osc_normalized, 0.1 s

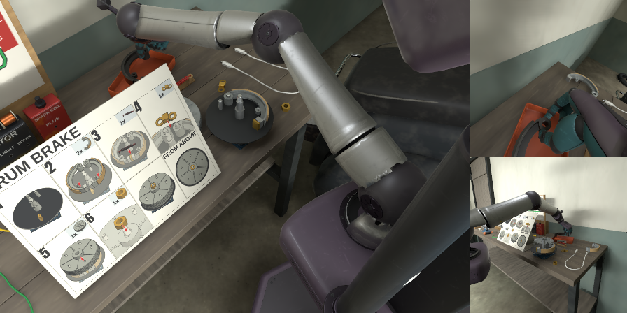R 791 215 72, 23 23 -94, 58 -81 -6, 8, tips 15 30 124, 17 62 125, 7 45 63, -10 43 56, -22 42 51. Base. Camera -120 406 843, 50 -26 -82, -47 -89 0

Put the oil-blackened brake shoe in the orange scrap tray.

[-0.005, -0.007, -0.034, 0.031, -0.019, -0.029, 1.00, 0.012, 0.000, 0.001, 0.000, 0.000, 0.000, 0.000, 0.000, 0.000, 0.000, 0.000, 0.000, 0.000, 0.000, 0.000, 0.000, 0.000, 0.000]
